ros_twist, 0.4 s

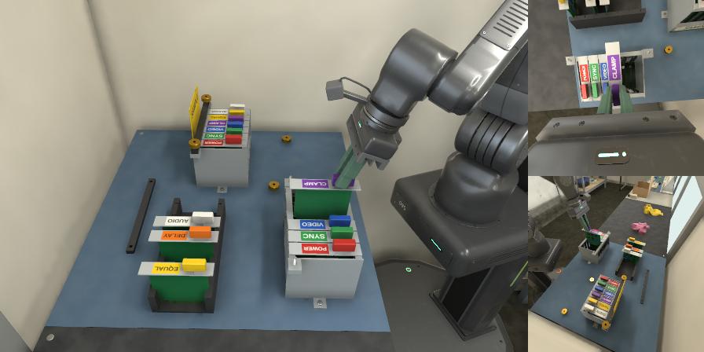R 415 20 208, 32 -11 -94, -33 -94 0, 12. Camera 713 471 650, -25 -72 -64, -95 32 1

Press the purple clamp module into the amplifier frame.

twist: {linear: {x: 0.004, y: 0.001, z: -0.130}, angular: {x: 0.02, y: 0.01, z: 0.00}}
gripper: {position: 0.000}
